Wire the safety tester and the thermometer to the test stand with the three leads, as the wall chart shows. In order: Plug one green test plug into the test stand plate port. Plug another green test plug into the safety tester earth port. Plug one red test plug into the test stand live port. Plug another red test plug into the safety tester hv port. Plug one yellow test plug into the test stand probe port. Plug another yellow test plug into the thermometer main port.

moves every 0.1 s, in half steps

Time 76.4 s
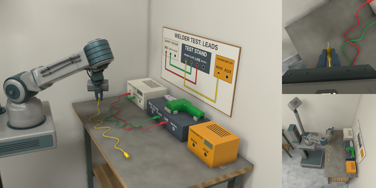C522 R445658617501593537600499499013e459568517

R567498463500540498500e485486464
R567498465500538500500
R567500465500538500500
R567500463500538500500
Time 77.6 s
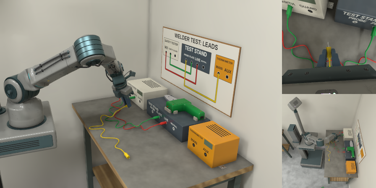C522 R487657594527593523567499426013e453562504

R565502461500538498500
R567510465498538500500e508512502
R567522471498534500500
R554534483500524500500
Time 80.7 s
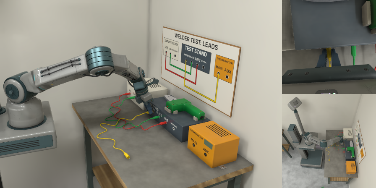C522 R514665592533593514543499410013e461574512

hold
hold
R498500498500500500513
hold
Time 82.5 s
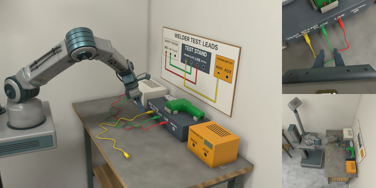C522 R503652569537593502506499400026e446555499

R479502426500540500500
R477502426500540500500
R477502426500538500500
R477504426500538500500
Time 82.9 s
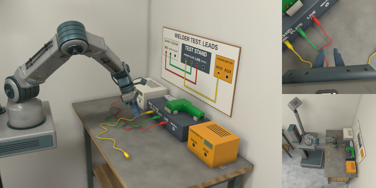C522 R498652554536593492478500402026e439549496

R477504426498538500500e474484481
R477502428498540500500
R475502428500540500500
R475502426500538500500
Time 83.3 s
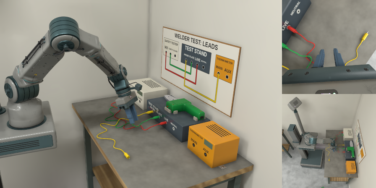C522 R493653539533593482452500412026e433546492

R475504426500538500500
R477502426498538500500e474490483
R475502428498540500500
R475504428500540500500
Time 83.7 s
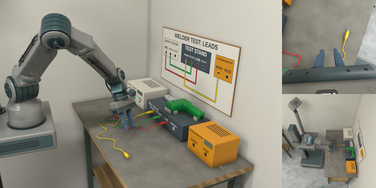C522 R488653524527593473430500429026e428543488

R477508426500538498500
R479514428498536500500
R485522442498528500500e498512480
R493528458500518500500
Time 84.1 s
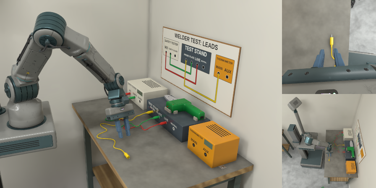C522 R484656510520592467414500448026e424543485

R500524476
R502514490
R502506498
R502504498
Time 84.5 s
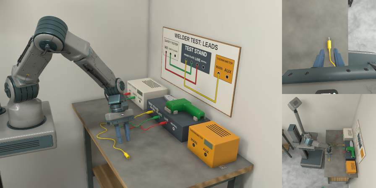C522 R484660507519592467413500451026e426545483

hold
hold
hold
R502518494500506500500
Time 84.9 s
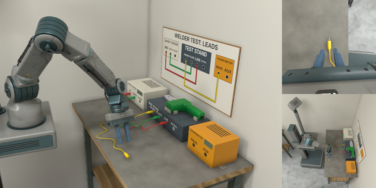C522 R484660506519592467413500451026e426545483

R506536488500508500500
R510548484500506500500
R510548482500504500500
R508542484e522534484
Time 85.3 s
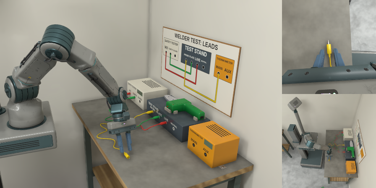C522 R486670503517592466411500455026e431551481

R506532488e516528486
R502520492
R502510498
R502502500
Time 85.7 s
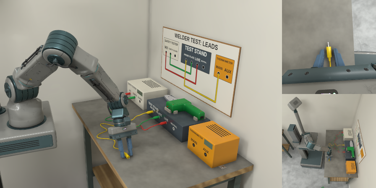C522 R487673502517592466411500455026e433555479

hold
hold
R500500500500500500474
hold
hold
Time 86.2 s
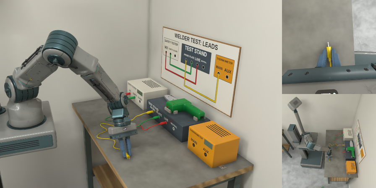C522 R487673502517592466411500455013e433555479

hold
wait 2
R500474500
R502446500500498500500
R510426500500490500500e460454509
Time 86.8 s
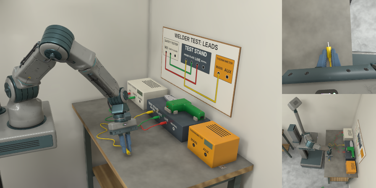C522 R487666502518592466411500454013e430551480

R522428500498482502500e462462505
R536450497498472504500
R546476499498464504500
R550494501498460504500
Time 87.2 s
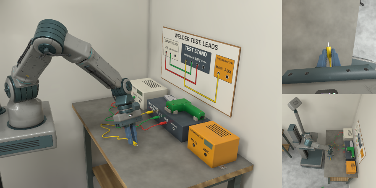C522 R495658502522593469423497436013e426547481

R550498501498460502500
R550498501496458502500
R548500499496458502500e510524484
R548500499496460502500e510526482
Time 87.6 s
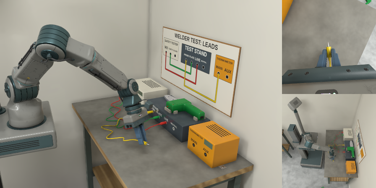C522 R505657502528592474445494417013e428551479

R548498499498460502500
R550498503498460502500
R550498503496460502500
R550498501496460500500
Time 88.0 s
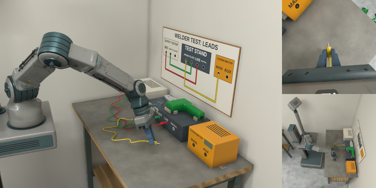C522 R515657502533592481470491405013e430556476

R548498501496460500500
R548500499496460500500
R548500501496460500500e514536484
R548498501496458500500e512538482
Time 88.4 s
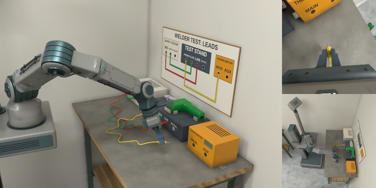C522 R525657502537592489498488401013e433562473

R546498501496458500500e514538486
R548498501496460498500e516538490
R550500503496460498500e518540492
R552508503494460498500e524548494
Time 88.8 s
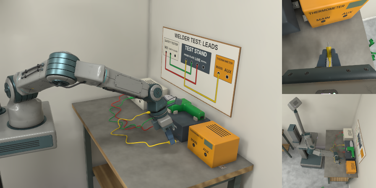C522 R535657503539592497527485405013e436570471

R552520505496462498500
R544534507496474498500
R534538509498486498500
R518528508498494500500
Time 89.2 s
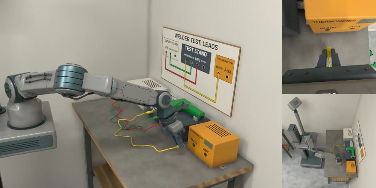C522 R543663504540592501542483411013e442580471

R508516504
R502506500
hold
R502502500
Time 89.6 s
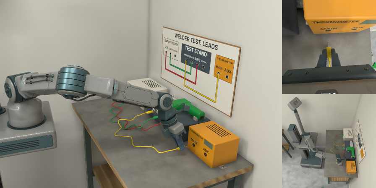C522 R544665505540592501542483411013e443582472

hold
hold
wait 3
R510498506
R522498510502498498500
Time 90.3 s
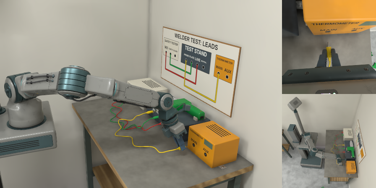C522 R545665505540592501542483411013e444582473

R528498511
R524500508
R518498508500500498500
R516500508
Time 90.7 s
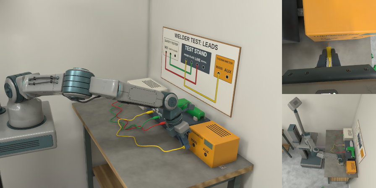C522 R550665507541591502543483411013e447585475

R514500506
R514500508
R516500508
R518498510
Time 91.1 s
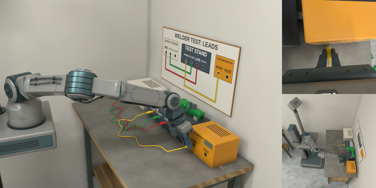C522 R552665508540591502543483411013e449586477

R518498510
R518498508
hold
R512498506
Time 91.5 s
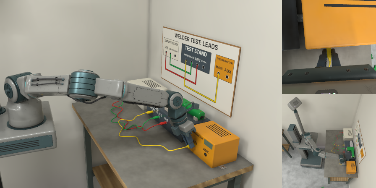C522 R554665509540592502543483411013e451587479

hold
hold
R502498500
R498498498
hold
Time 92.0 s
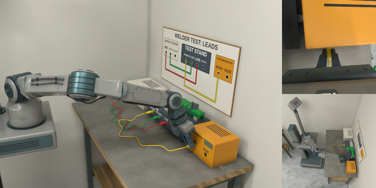C522 R554665509541591502543483411013e451587479

hold
R498498500500500500513
hold
hold
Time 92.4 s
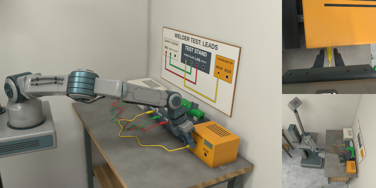C522 R554665509541591502543483411026e450587479

hold
hold
hold
R490476500
R476450500500500500506
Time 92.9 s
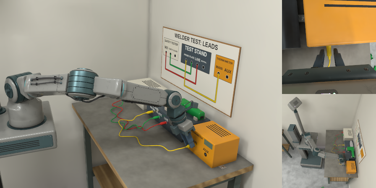C522 R553662509541591502543483411027e450586478

R460424501
R446416503502500500515
R432418509506500502500e441438467
R420426514510500502518
